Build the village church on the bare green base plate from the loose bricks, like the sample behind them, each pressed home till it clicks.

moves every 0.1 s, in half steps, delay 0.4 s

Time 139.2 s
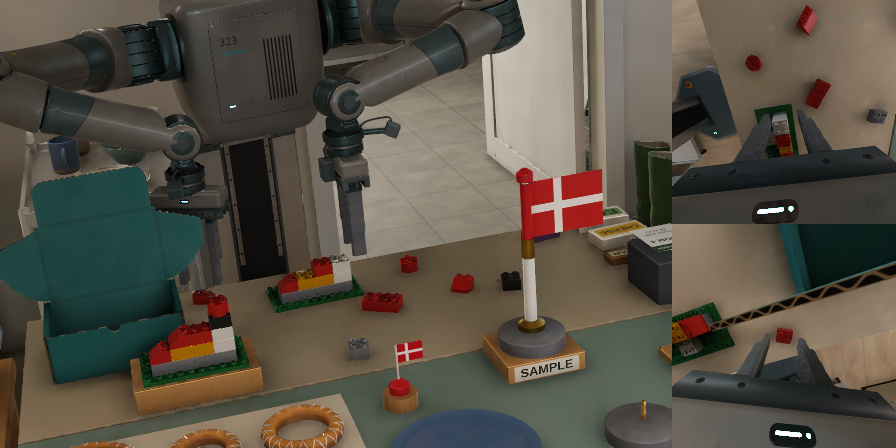C521 R419697709500600500402500521051e343595698 L492685705500600500523500403051e560601753

L655510482499518498500
L656512484499518498500
L652520484499518498500
L637534486499516498500
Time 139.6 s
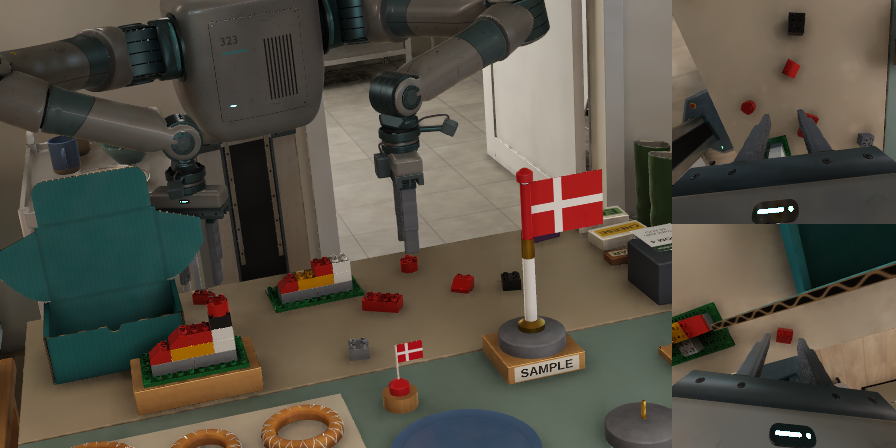C521 R419697709500600500402500521051e343595698 L515685701499600500514500401051e572602763

L614548488499514498500e515526517
L576550493499510498500e507530506
L545544496e501522497
L517530499e497516495
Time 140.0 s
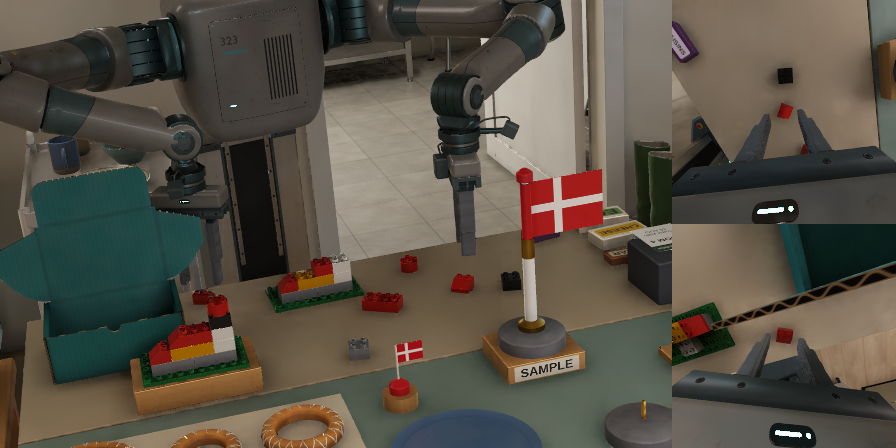C521 R419697709500600500402500521051e343595698 L539687698499600500504500400051e580604772

Le495508494
hold
L501498502
hold
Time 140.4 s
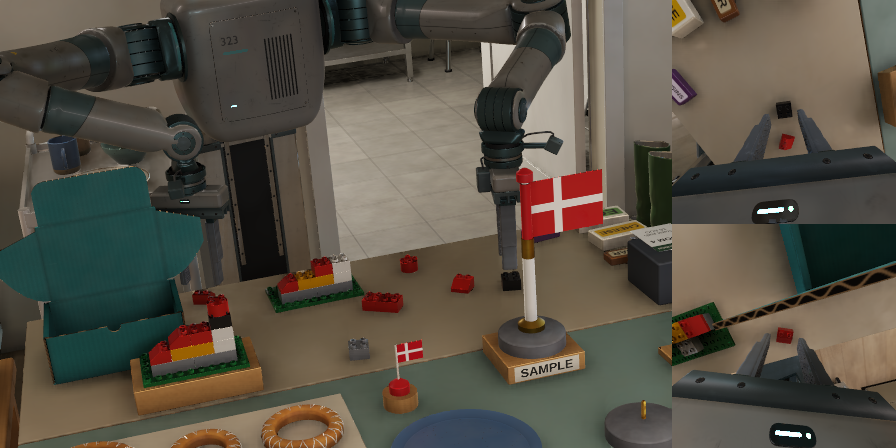C521 R419697709500600500402500521051e343595698 L554695696499600500497500400051e582609775

hold
L498514501
L496528502
L496540502
L498538501
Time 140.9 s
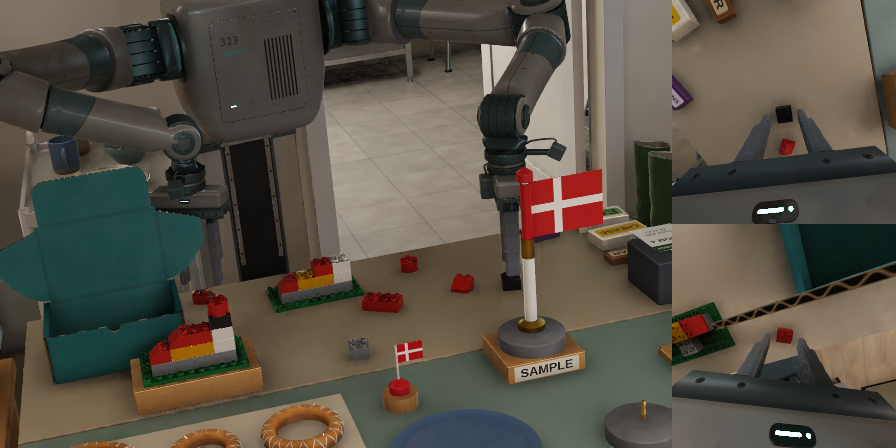C521 R419697709500600500402500521051e343595698 L555697696500600500497500400051e582609775

L499528503
L499516503500502500460
L499504503500502500460
L496500502500500500460
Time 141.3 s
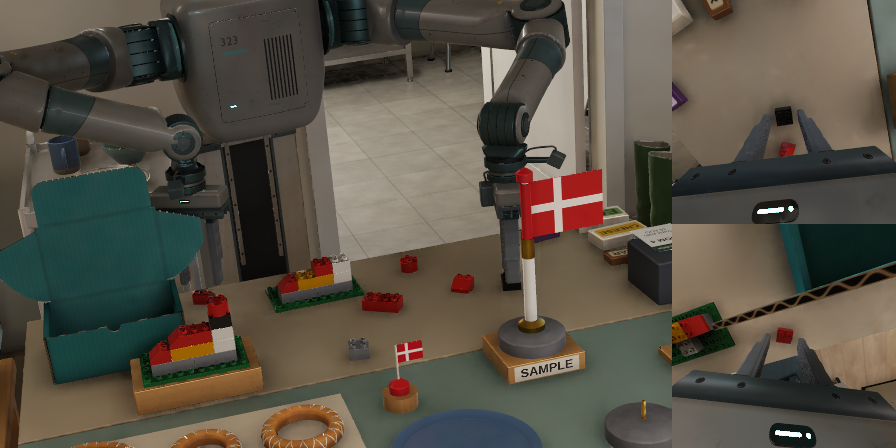C521 R419697709500600500402500521051e343595698 L555701696500600500497500400051e582611774

L496500502500500500490
L498496501500500500490
L501484502500500500490
L499464503
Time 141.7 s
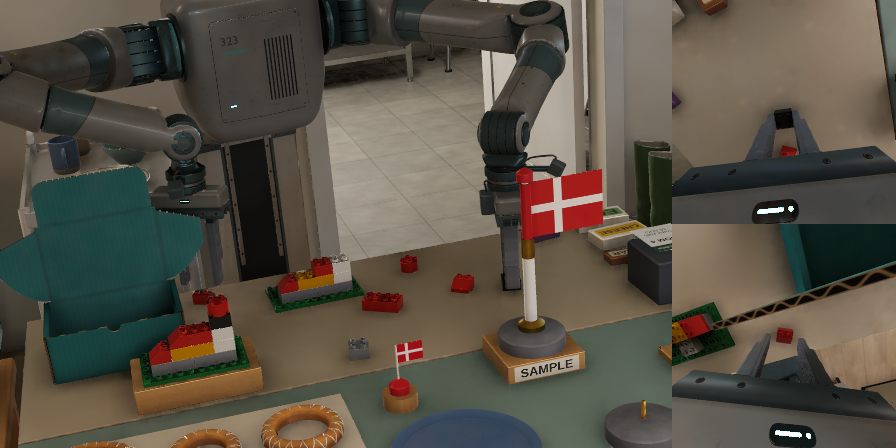C521 R419697709500600500402500521051e343595698 L555704696500600500496500400031e581613774

L488430503500496500500
L470402507500494500500
L437396512500490500500
L404408517500486500500
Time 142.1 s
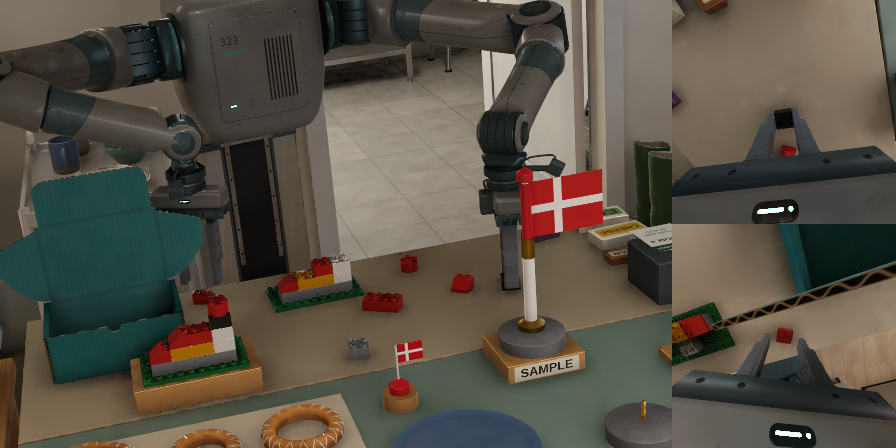C521 R419697709500600500402500521051e343595698 L554704696500600500497500400031e581613773

L374436520500484500500
L357460521500482500500
L349478523501482502500e453482447
L347488522501482502500e447484443
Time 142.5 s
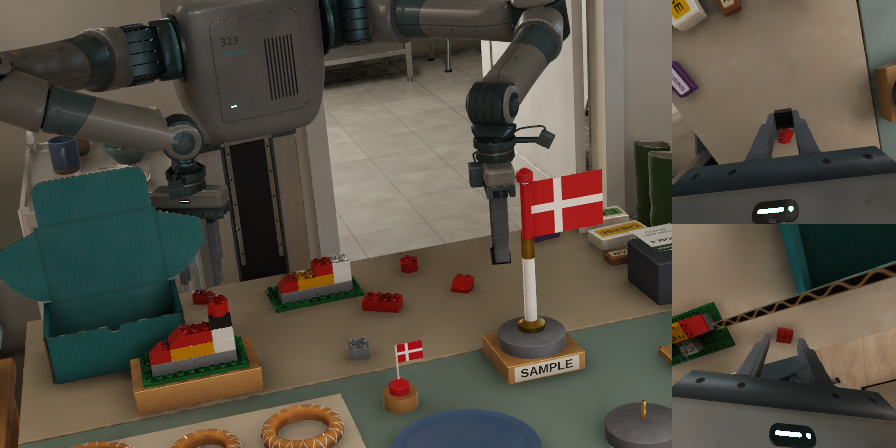C521 R419697710500600500402500521051e343595698 L549690697500600500500500400031e582607774

L345492523501484502500
L346492524501484502500
L346492524501482502500
L347494524501482502500
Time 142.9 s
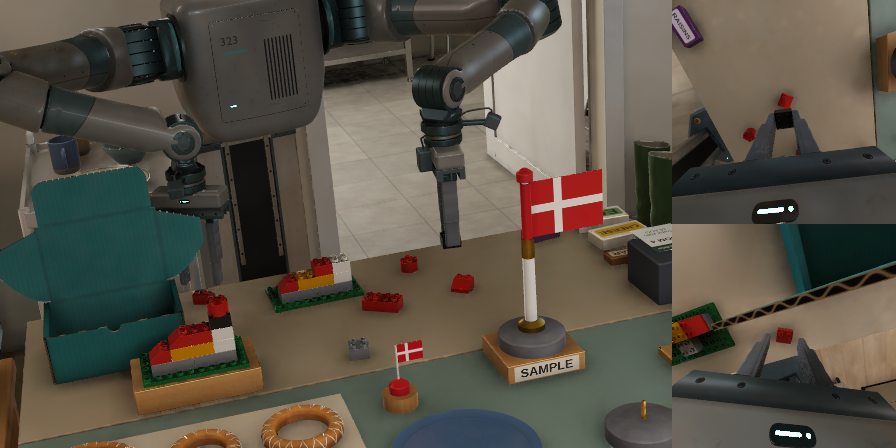C521 R419697709500600500402500521051e343595698 L527683699501600499510499400031e577601769

L358500523500484500500
L373506521500488500500
L406514516
L437518512499496503500
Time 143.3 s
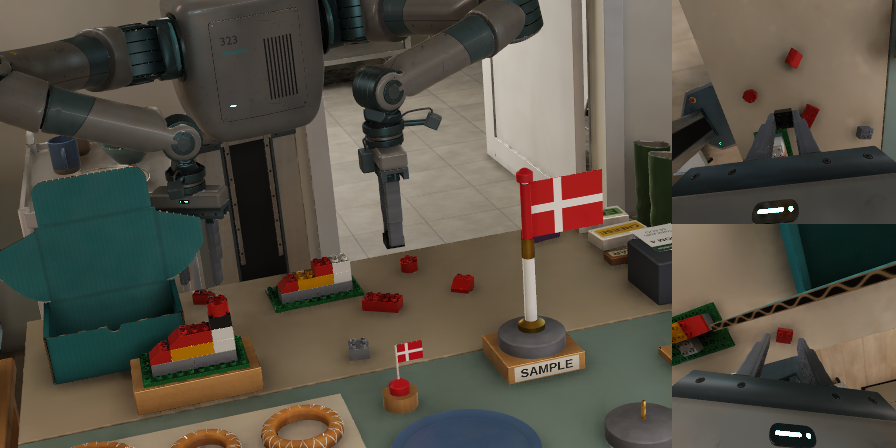C521 R419697709500600500402500521051e343595698 L503682703500600500519500402031e567599759

L469518508
hold
L497506504
hold
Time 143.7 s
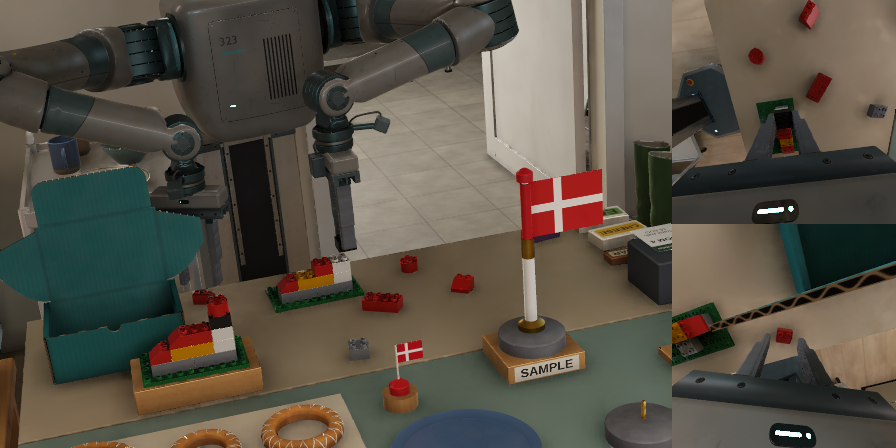C521 R419697709500600500402500521051e343595698 L484683706501600500525500403031e555599750

hold
hold
hold
L503500501
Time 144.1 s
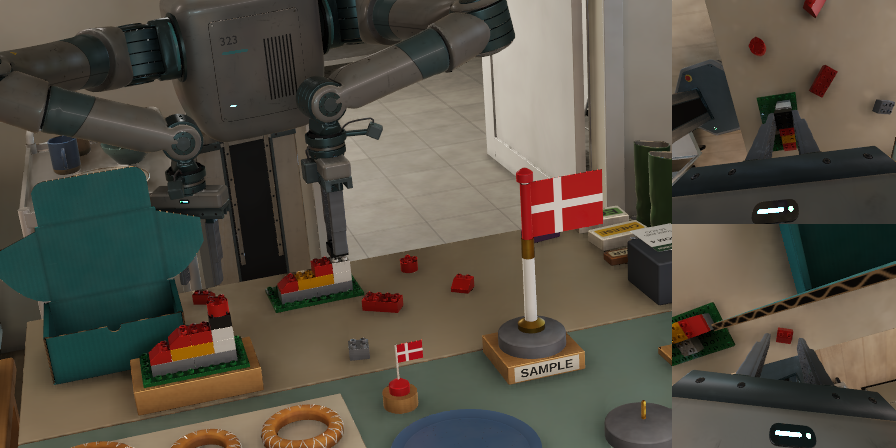C521 R419697709500600500402500521051e343595698 L481685706500600500526500403031e553601749

hold
L504502503
L502504504
L502506504
L501510502
L501514502
L499518503
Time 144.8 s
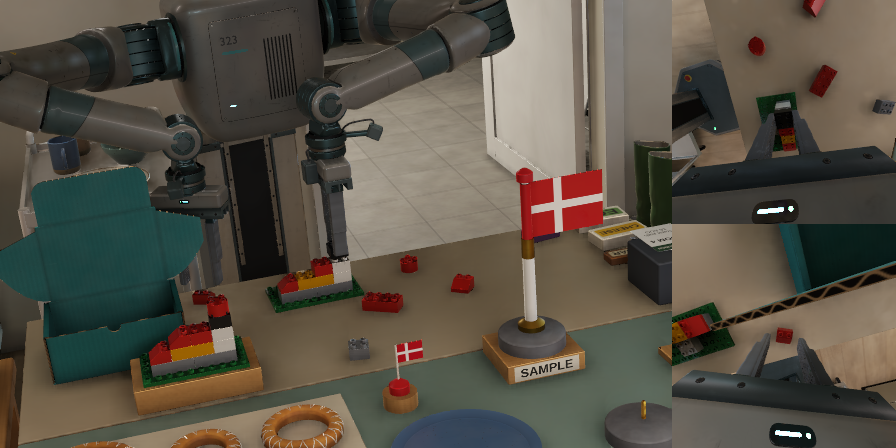C521 R419697709500600500402500521051e343595698 L481686706500600500526500403031e553602749

L499522503
L499528503
L501524502500500500500
hold
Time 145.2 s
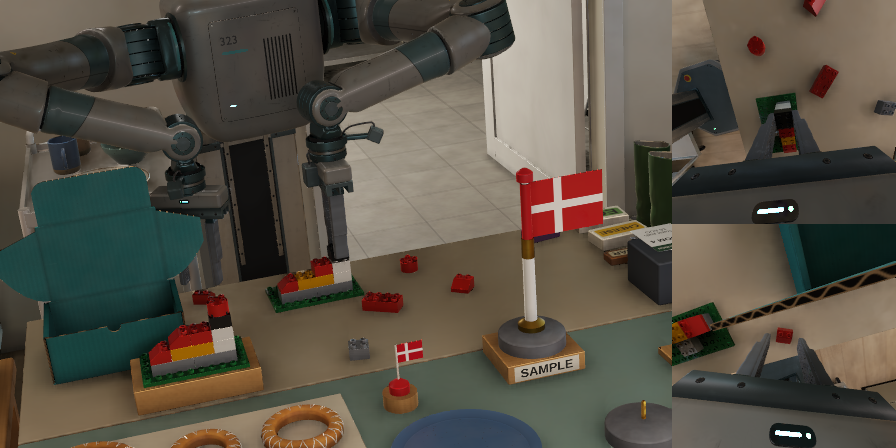C521 R419697709500600500402500521051e343595698 L482687706500600500526500403031e553602749

L502514504e500502500
L502504504
L502502504
hold
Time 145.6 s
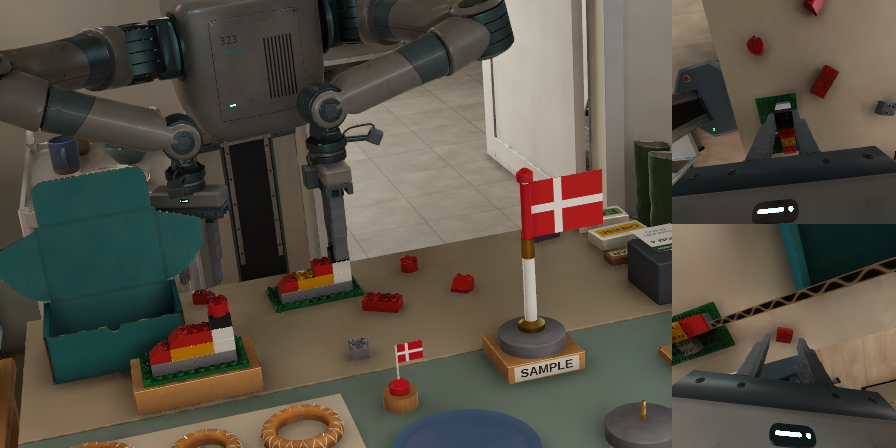C521 R419697710500600500402500521051e343595698 L481688706500600500526500403031e553603749

hold
hold
R501512502 L499500503500500500520
R501528502500502500500
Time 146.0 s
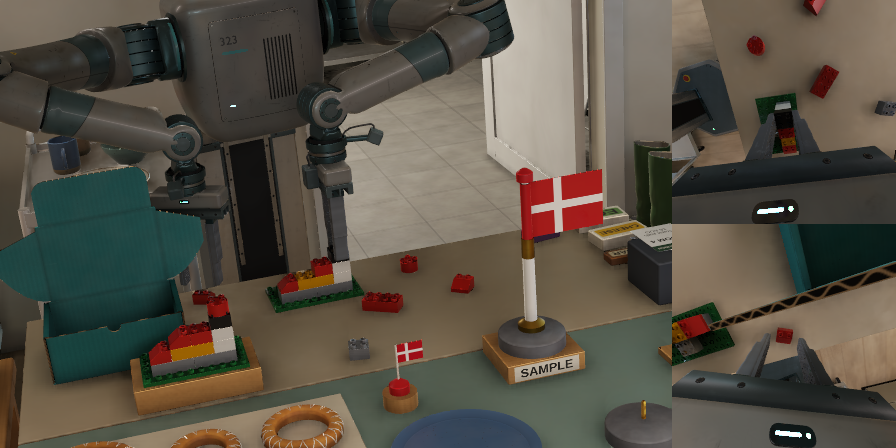C521 R419697709500600500402500521051e343595698 L481688706500600500526500403031e553602749

R499538503 L501498502
R499538503 L502494504
R499528503 L502482504
R501516502499500498460 L504470503
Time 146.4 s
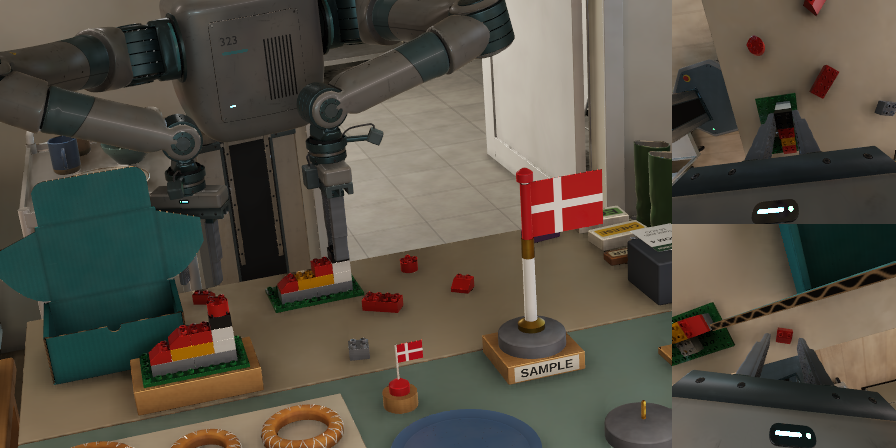C521 R419697709500600500402500521051e343595698 L481688706500600500526500403045e553602749

R502506504499500498460 L520458500500496500500
R502502504500500500460 L540452496500488500500
R502500504500500500490 L569460492500476500500
R502498504500500500490 L592474489500464500500
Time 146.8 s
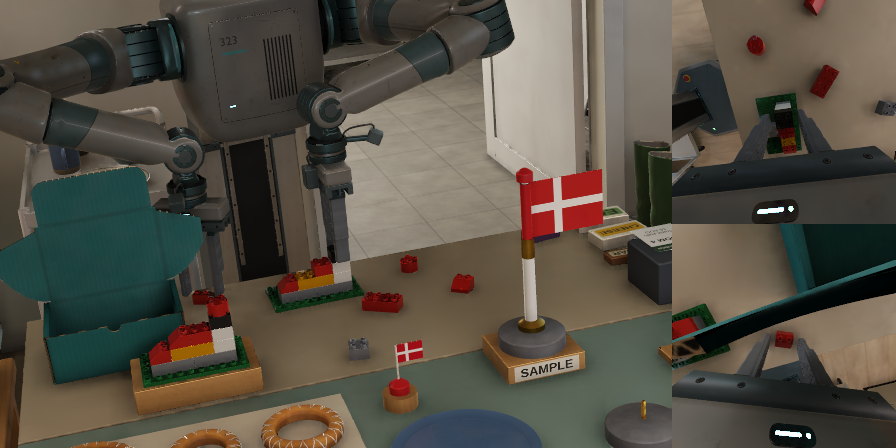C521 R419703709500600500402500522051e344599697 L481688706500600500526500403051e553602749

R502488504500500500490e504490500 L609488486500454500500
R503472505e501478502 L613498486500450500500
R515452522498496501500 L615504485500448500500
R530432539498490501500 L615508485500448500500
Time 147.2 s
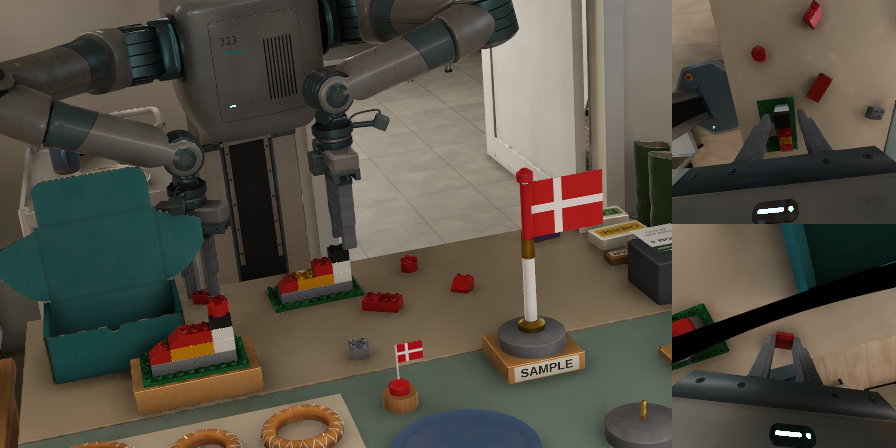C521 R419704709500600500402500522031e344600697 L486681705500600500531500405051e556598751

R550416558500480500500 L617512486500448500500
R566406564500474500500 L617516486500450500500
R582404561501468502500e595428481 L613528486499450498500
R596410548501466502500e614426484 L604540486499450498500
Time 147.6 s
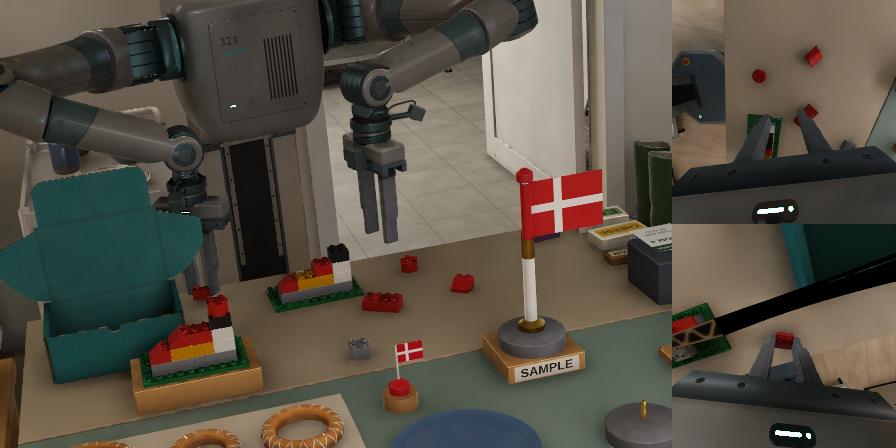C521 R420701710500600500402500522031e344597697 L503680702500600500554500416051e566598758

R612428522501466502500e621438485 L588558489499452498500
R624448495500466500500e620458487 L569570492499458498500
R632468471502466499500 L542566496500470500500
R632480457502466499500 L521552499
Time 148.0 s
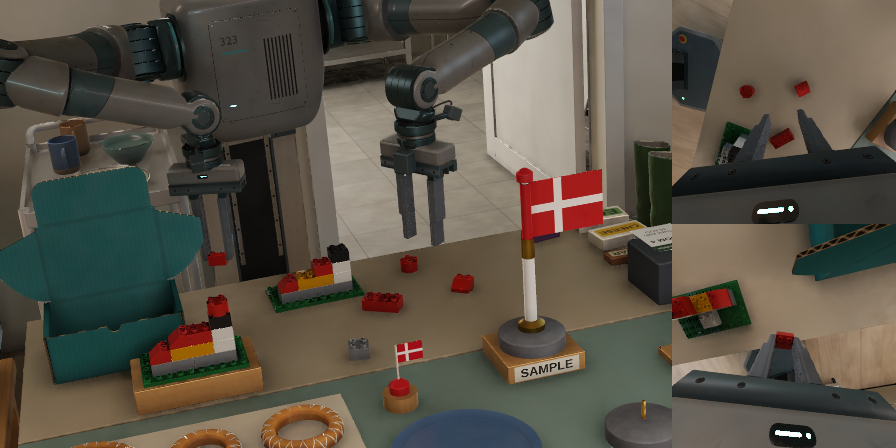C521 R429687719500600499400500510031e354588695 L521683700499600500575501434051e574600765

R622496453500470500500 L509532500497492499500
R606508458499474498500
R577520470
R547524482499490498500 L499500503500500500500
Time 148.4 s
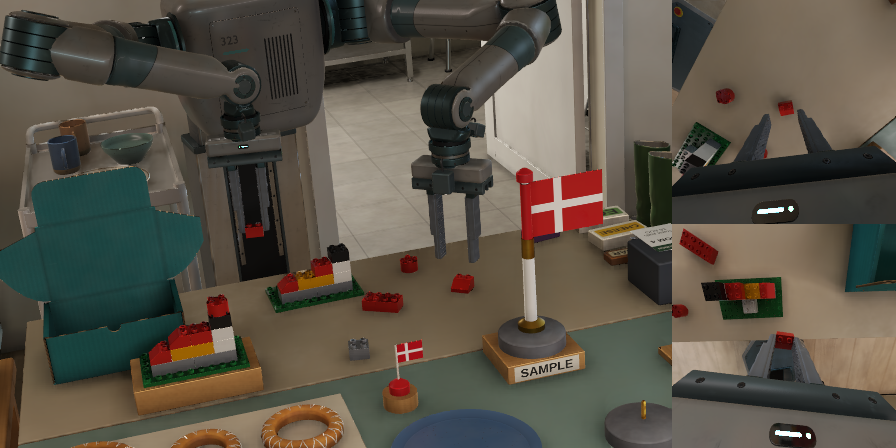C521 R447678719499600500400499491031e373580692 L533693698500600501589500454051e577605768

R521522492
R507514497
R500508500
hold
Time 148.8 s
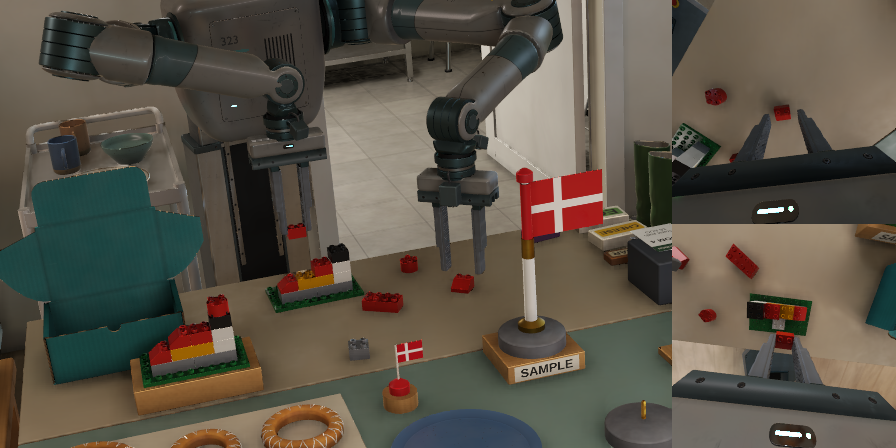C521 R465678712499600501403499476031e388582691 L535697698500600500590500457051e577608769

hold
hold
hold
hold
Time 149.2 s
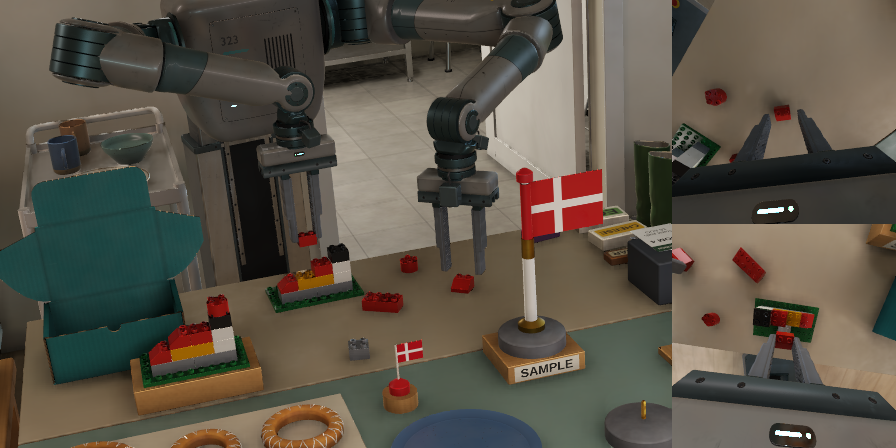C521 R468681711500600500403500474031e391585690 L535697698500600500590500457051e577608768

R496498502 L496496502
L496496500
R496498502
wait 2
L499498503
hold
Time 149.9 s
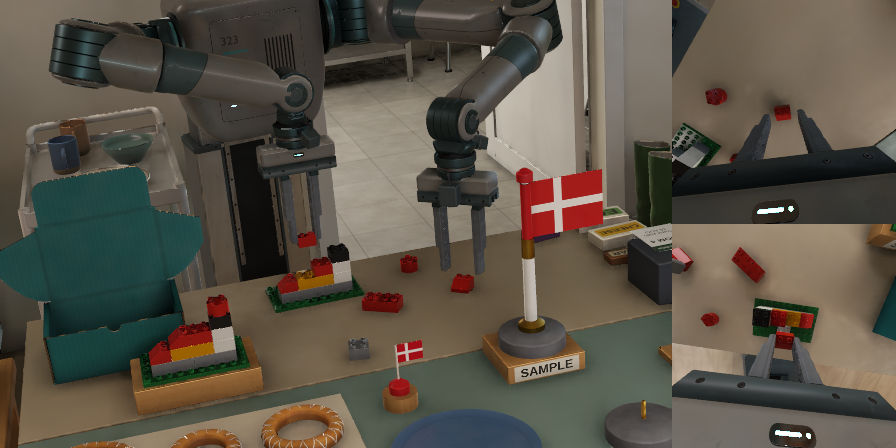C521 R467681711500600500403500474031e391585690 L534697698500600500590500457051e577608768

hold
R499512503e506506499
R501528502e512518497
R501550502e513530494
R501564502499500498500e512540492
R499564503
R499556503
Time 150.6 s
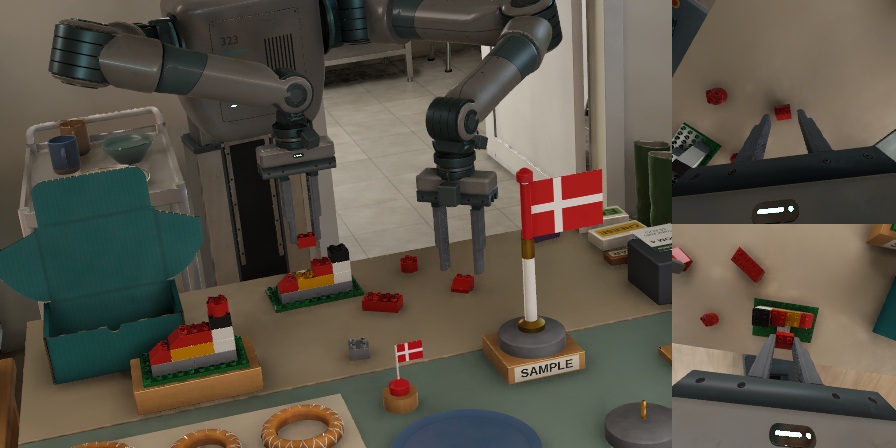C521 R467682711500600500403500474031e391585690 L534697698500600500590500457051e577608768

R500538500
R499526498
R499514498
R498512501
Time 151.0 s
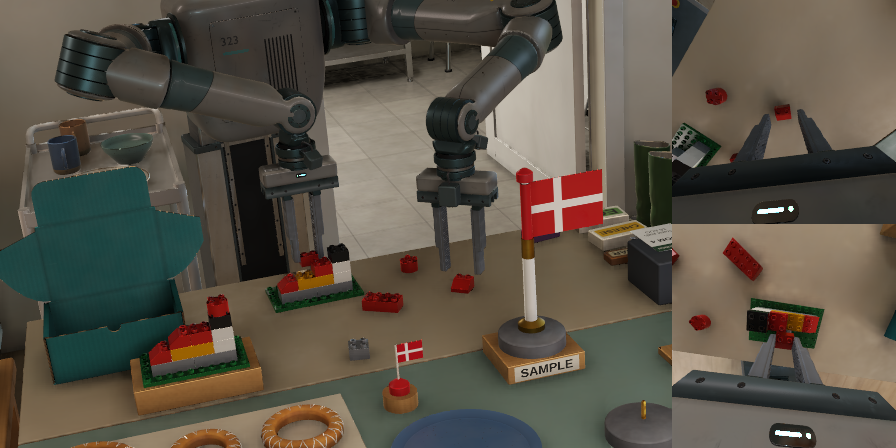C521 R468691711500600500403500474031e393589689 L534697698500600500590500457051e577608768

R498514501
R499518503
R499524503
R499530503
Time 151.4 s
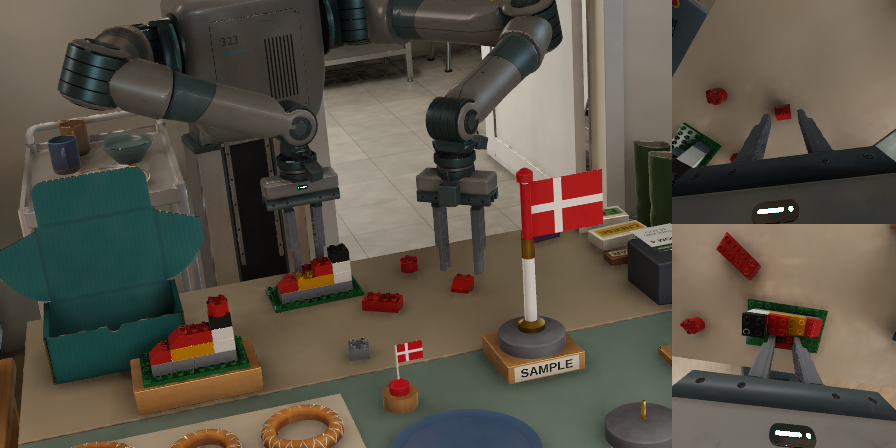C521 R468696711500600500403500474031e394593689 L534697698500600500590500457051e577608768

R499532503
R499522503
R499512503
R499502503
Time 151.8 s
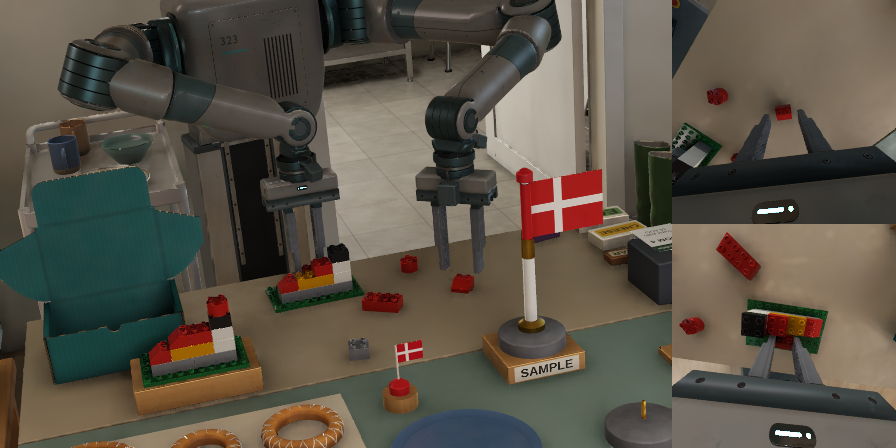C521 R468696711501600499403500474031e394594689 L534697698500600500590500457051e577608768

R499500503
hold
hold
hold
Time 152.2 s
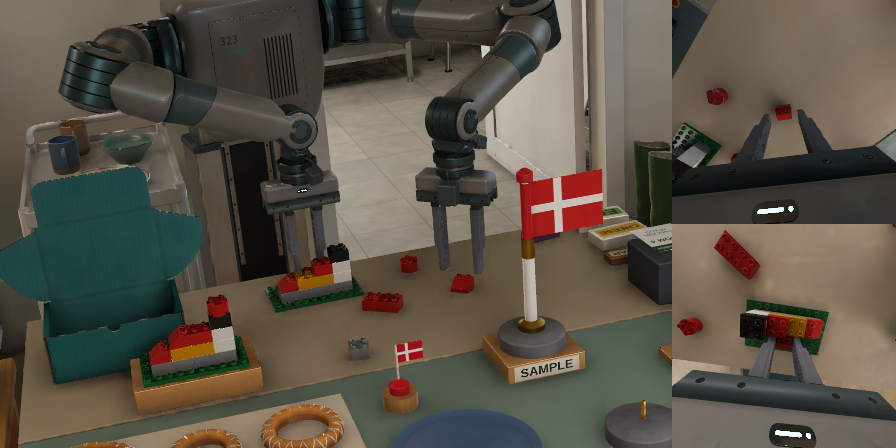C521 R468698711500600499403500474031e394595689 L534697698500600500590500457051e577608768

hold
hold
R499498503500500500520 L496514502
L496528502e493512490
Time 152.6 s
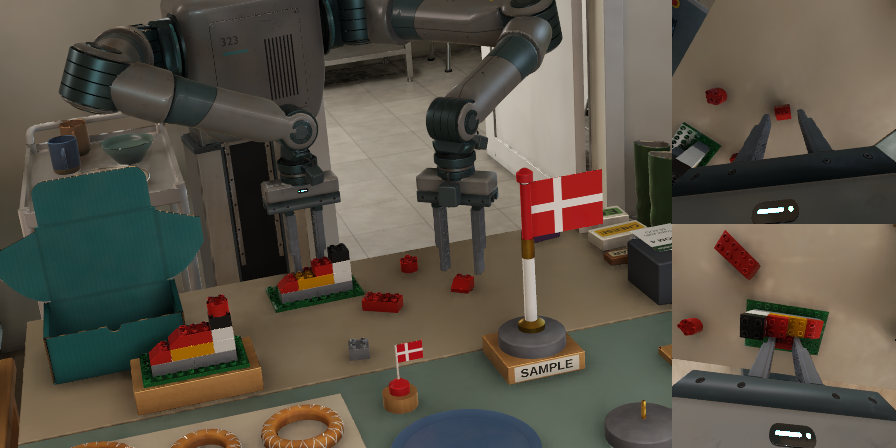C521 R468698711500600499403500474031e394595689 L534697698500600500590500457051e577608768

L496540502
R498494501 L496538502
R498484501 L498528501
R498470501 L498514501500502500460
R499442503 L498506501500502500460
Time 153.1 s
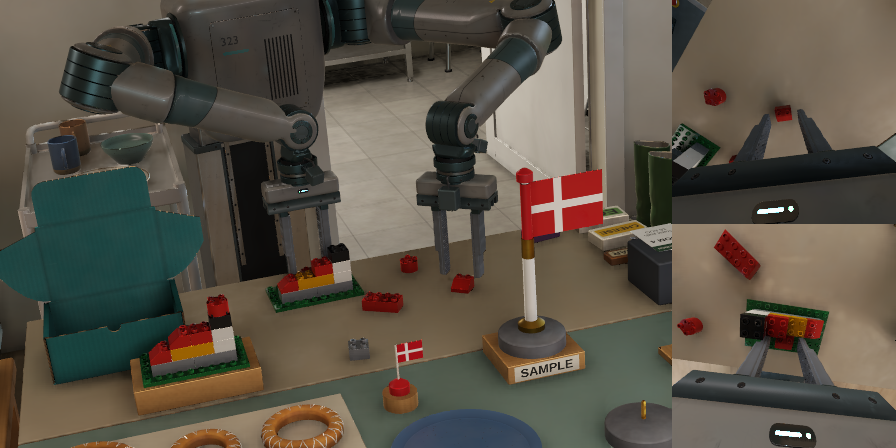C521 R468698711500600500403500474051e394595689 L534699698500600500590500457051e577609768

R496420502500500500504e486448509 L498502501500500500461
R484410503 L496500502
R464416504500500500509 L496498502
R429434505 L496486502
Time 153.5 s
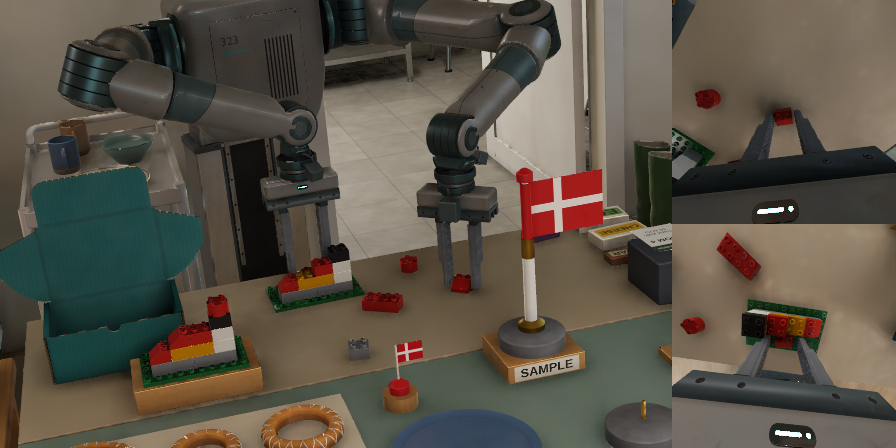C521 R468695711500600500403500474051e394593689 L534704698500600500590500456031e576611767

R396452505501500502509 L496468502500502500500
R370468506e369482513 L492434502500508500500
R358476508501500502508e356490519 L482404504499516498500
R354484509e351498526 L461388505499528498500
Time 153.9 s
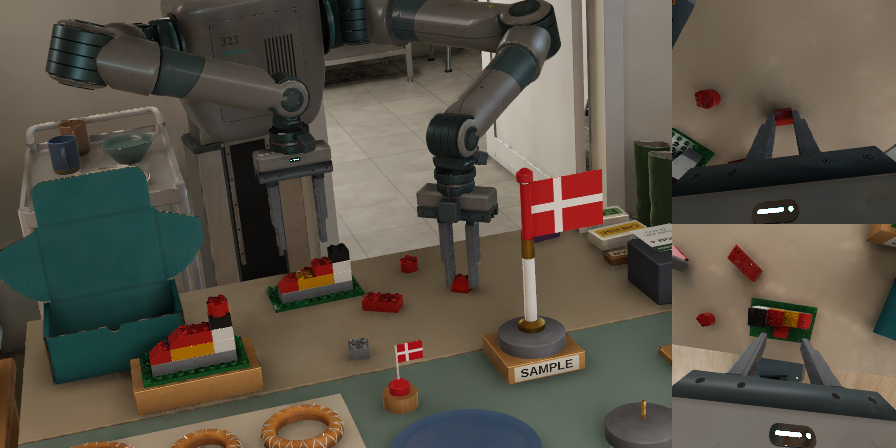C521 R465682711500600499403500474064e390585690 L534704698500600500590500457031e576611767

R354486509e346506535 L433388508500538500500
R356488509e346512544 L401410507500546500500
R358488508e344516554 L378434509500550500500
R367490508e351520559 L363460510500550500500
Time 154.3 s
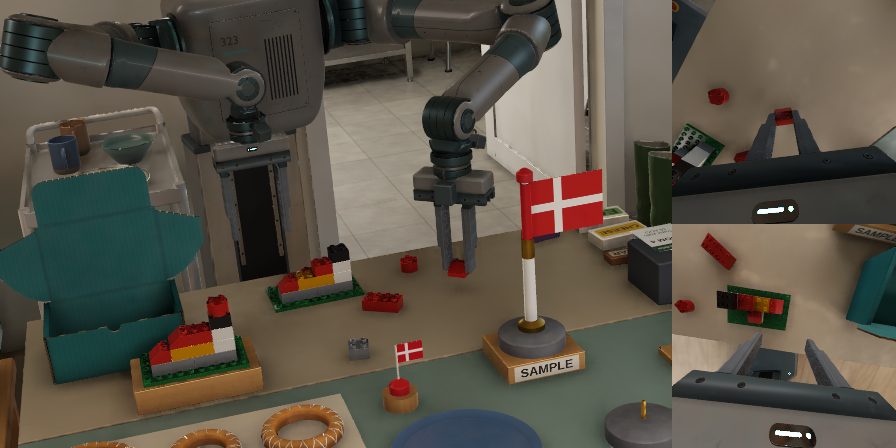C521 R446677712500600500403500474081e371581692 L532694698500600500588500452031e576607768

R383490509e373520560 L357476510502550499500
R411494509 L353488512503550501500
R439494507 L353492512501550502500
R467496505 L353494512501550502500
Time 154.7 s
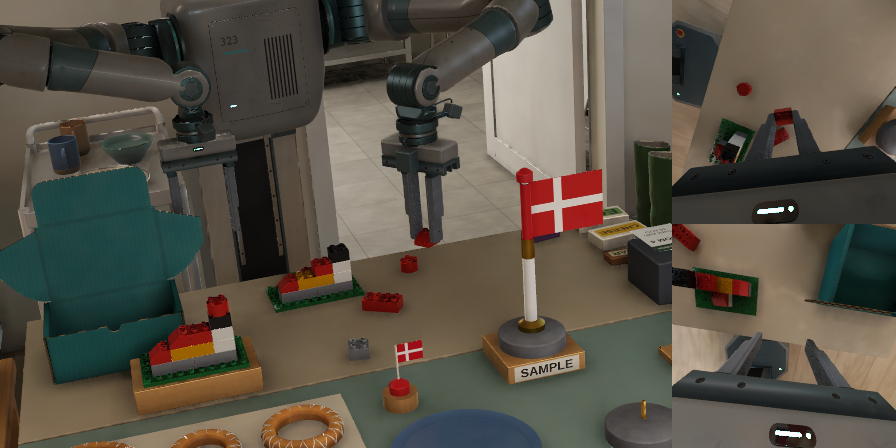C521 R423675713500600500403500474081e346582699 L517680698500600499574499432031e572598764

L355494511499548503500
R496498502500500500500 L359498511498546501500
L368506512498540501500
L396520509500530500500
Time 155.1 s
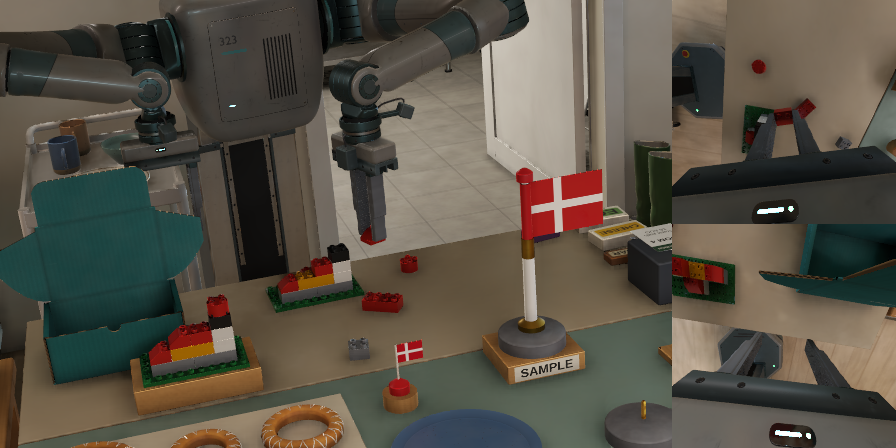C521 R409674714500600500403500474081e328585708 L494678700500600500553500415031e561596754

L426534506
L460540504
L482538504
L495528503
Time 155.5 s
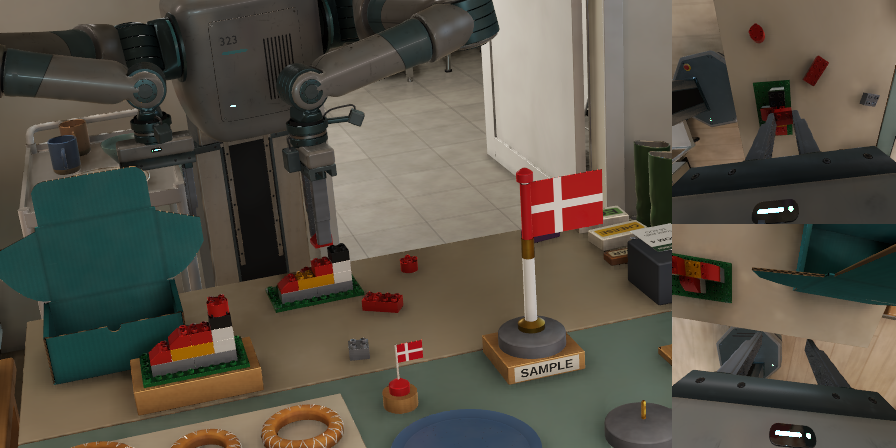C521 R408674714500600500403500474081e326586710 L475678701500600500533500406031e546597745

L500518504
hold
hold
hold
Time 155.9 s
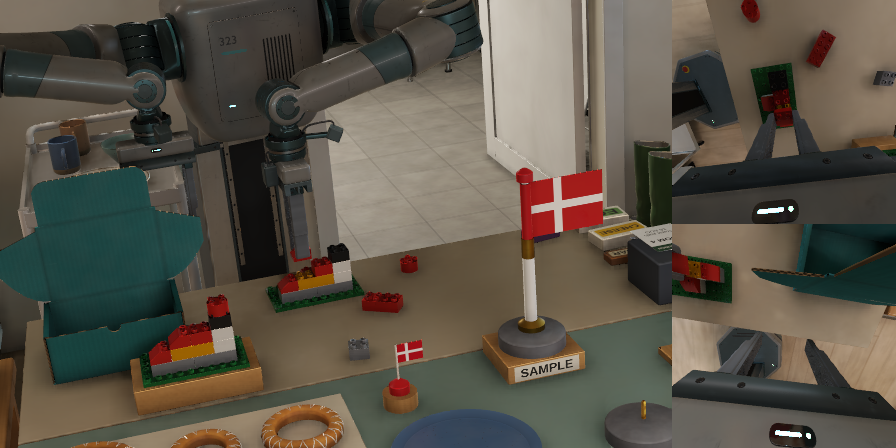C521 R408674714500600500403500474081e326586709 L465684702500600500526500403031e539601741

hold
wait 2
R504496503 L504498503
hold
hold
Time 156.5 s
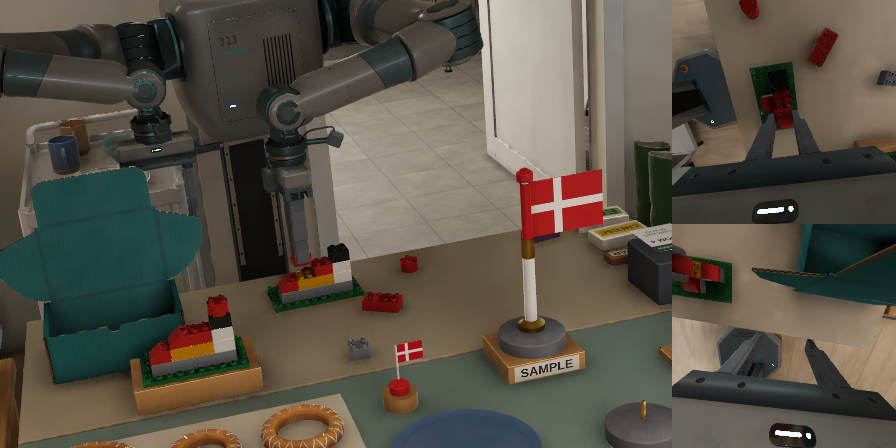C521 R408674714500600500403500474081e326586710 L465686702500600500526500403031e539602741

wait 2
L501512502498502501500e500504500
L501526502
L504530503
L504522503
L504514503
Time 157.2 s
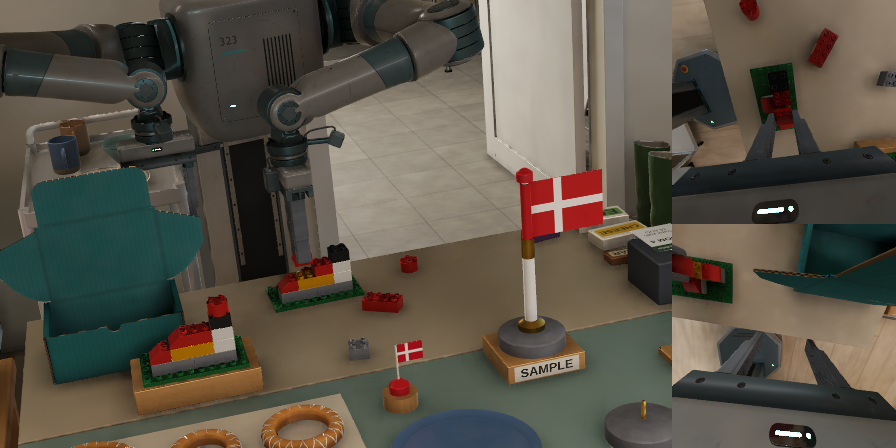C521 R408674714500600500403500474081e326586709 L465686702500600500526500403031e539602741

L502512504
L502514504
L501518502
L501520502
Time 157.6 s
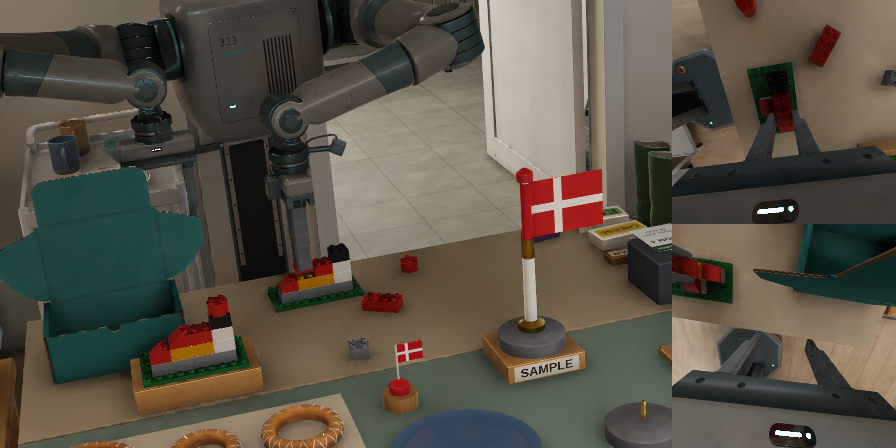C521 R408674714500600500403500474081e326586709 L466690702500600500525500403031e539604741

L501526502
L501522502
hold
L501512502
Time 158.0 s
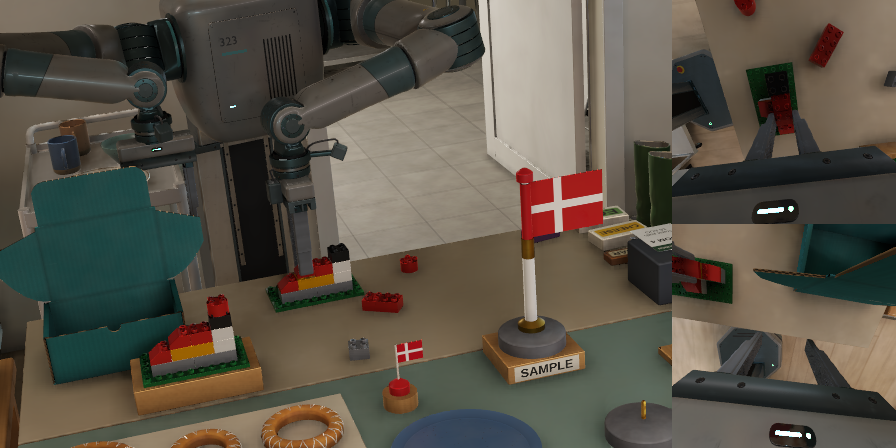C521 R408674714500600500403500474081e326586709 L466692702500600499525499403031e539605741

L501502502
L501500502
hold
hold
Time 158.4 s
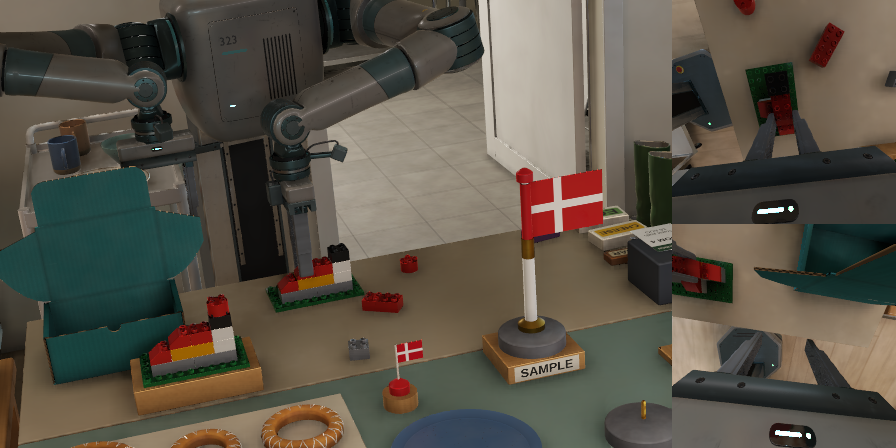C521 R408674714500600500403500474081e326586709 L466693702500600499525499403031e539606741

hold
hold
L501498502500500500520
hold
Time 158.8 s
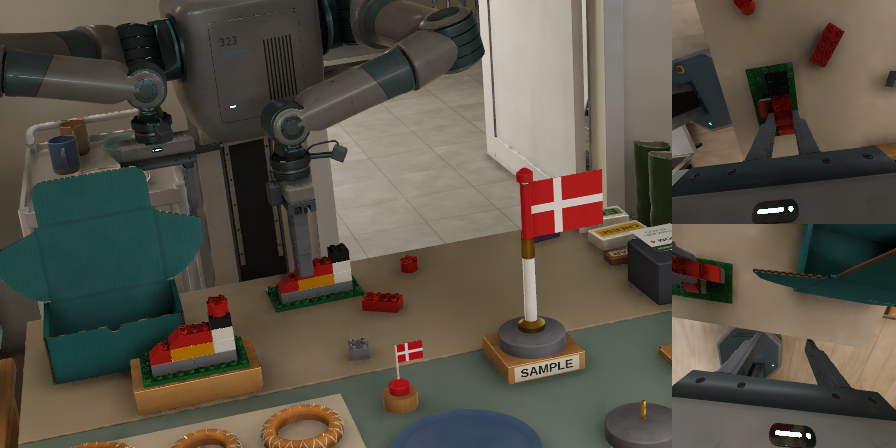C521 R408674714500600500403500474081e326586709 L466693702500600500525500403031e539606741

L501496502
L499492503
L500482504
L502468504
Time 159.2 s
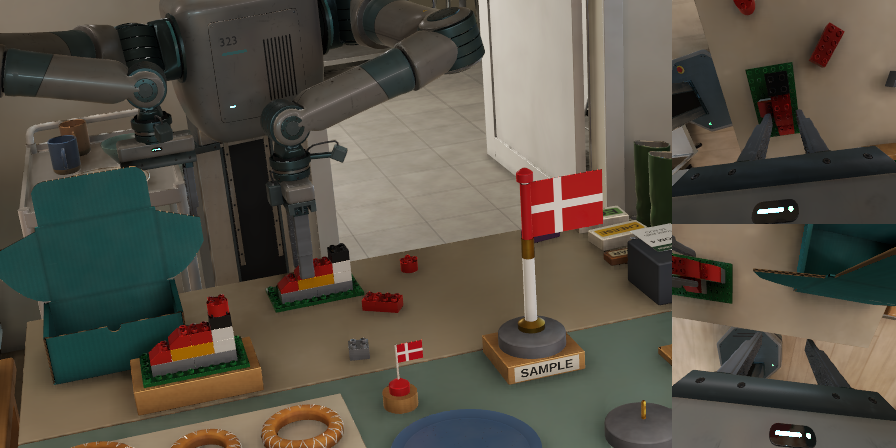C521 R408674714500600500403500474081e326586709 L466693702500600500525500403051e539606741

L504446505
L515432508
L543436521500498500500
L575450537500496500500
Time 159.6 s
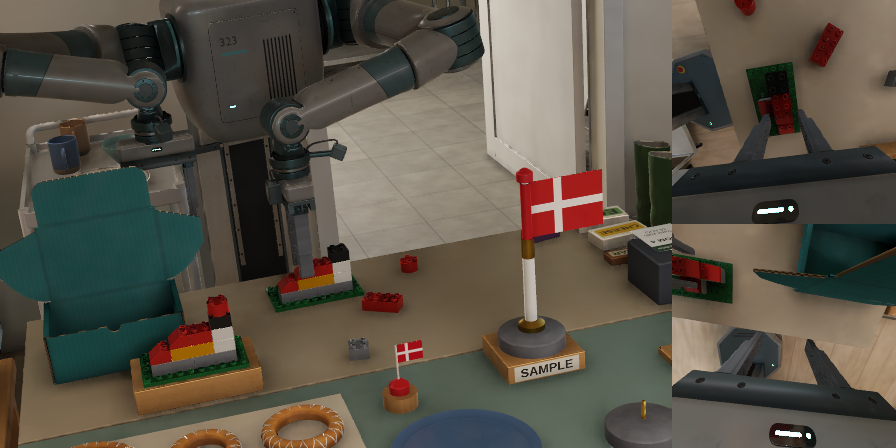C521 R408674714500600500403500474081e326586709 L466691702500600500525500403051e539605741

L608474555500492500500
L627492562500490500500e612490569
L635504566500488500500e617496579
L638512567502488499500e614500586
